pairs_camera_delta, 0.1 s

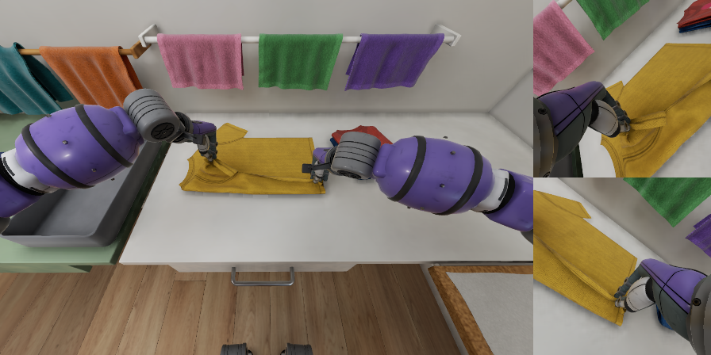R 144 2 564, 0 63 78, 0 -78 63, 0, tips 16 43 124, 23 55 127, 3 45 123, -12 47 122. L -159 -64 557, 0 62 79, -28 75 -59, 0, tips 16 -39 125, 22 -50 125, 8 -49 124, -12 -47 122. Base. Head 0 52. Camera 1290, 0 -62 -78

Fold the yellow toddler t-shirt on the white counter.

R: position x=+0 y=-1 z=+7 rotation rx=+0.0 ry=+0.0 rz=+0.0 thumb thumb_x=+4 thumb_y=+38 thumb_z=-22 index index_x=-4 index_y=-28 index_z=-14 middle middle_x=+2 middle_y=-6 middle_z=-3 | L: position x=+0 y=-4 z=+23 rotation rx=-0.1 ry=+2.8 rz=+3.6 thumb thumb_x=+4 thumb_y=-38 thumb_z=-21 index index_x=-4 index_y=+24 index_z=-13 middle middle_x=-3 middle_y=+10 middle_z=-6 ring ring_x=+0 ring_y=+0 ring_z=+0 | head pan=+0.0 tilt=+0.1
